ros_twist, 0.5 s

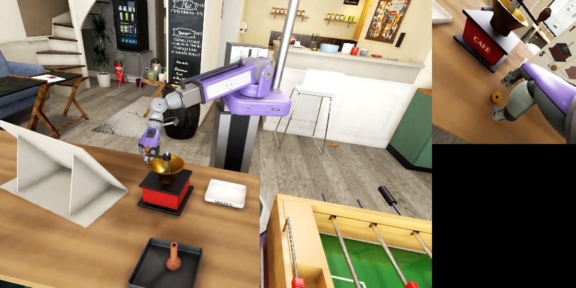R 375 -504 50, 0 0 -100, 96 -29 0, 58, tips 15 11 122, 24 84 123, 6 84 123, -8 31 78, -19 32 71. Base. Camera 1230 -431 612, -85 19 -48, 16 98 10

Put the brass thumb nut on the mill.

twist: {linear: {x: 0.001, y: -0.004, z: -0.047}, angular: {x: 0.00, y: 0.00, z: 0.00}}
gripper: {position: 0.045}
thumb: {thumb_x: 0.001, thumb_y: 0.016, thumb_z: 0.000}
index: {index_x: 0.000, index_y: -0.015, index_z: 0.000}
middle: {middle_x: 0.000, middle_y: -0.017, middle_z: 0.001}
ring: {ring_x: 0.000, ring_y: 0.000, ring_z: 0.000}
little: {little_x: 0.000, little_y: 0.000, little_z: 0.000}
cmd_vel: {linear: {x: 0.000, y: 0.000}, angular: {z: 0.000}}
